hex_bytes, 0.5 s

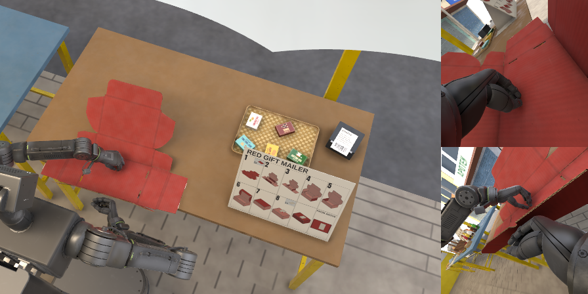R -423 1675 599, -94 4 33, 32 26 91, 2, tips 12 32 105, 18 46 105, 3 47 105, -11 47 102, -23 49 92. L -365 1718 765, 0 100 1, -99 0 -10, 2, tips 12 -32 104, 18 -47 105, 3 -47 105, -10 -47 102, -23 -49 91. Base. Camera 2533, 4 89 45, 100 -4 0

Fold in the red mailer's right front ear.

7F18145AF7404F551CF7F800800800800800800800800800800800800800800800800800800800800800D7780380D800800800800800800800800800800800800800800800800
